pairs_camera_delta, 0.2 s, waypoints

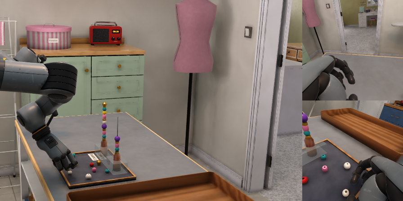R -298 232 1535, 15 80 58, 70 33 -64, 12, tips 17 27 107, 26 66 109, 6 44 75, -13 40 66. L -369 -24 1857, 39 92 -6, -56 18 -81, 10, tips 17 -28 107, 26 -64 109, 6 -44 75, -13 -40 66. Base. Camera 640, 4 -97 -23

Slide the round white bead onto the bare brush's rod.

R: position x=+1 y=+7 z=+3 rotation rx=+0.0 ry=+0.0 rz=+0.4 grip=+1 thumb thumb_x=+0 thumb_y=+0 thumb_z=+0 index index_x=+0 index_y=+0 index_z=+0 middle middle_x=+0 middle_y=+0 middle_z=+0 ring ring_x=+0 ring_y=+0 ring_z=+0 | L: position x=+0 y=+0 z=+0 rotation rx=+0.0 ry=-0.1 rz=+0.0 grip=+1 thumb thumb_x=+0 thumb_y=+0 thumb_z=+0 index index_x=-1 index_y=+0 index_z=+0 middle middle_x=+0 middle_y=+0 middle_z=+0 ring ring_x=+0 ring_y=+0 ring_z=+0 | base forward=+0 left=+0 turn_left=+0.0
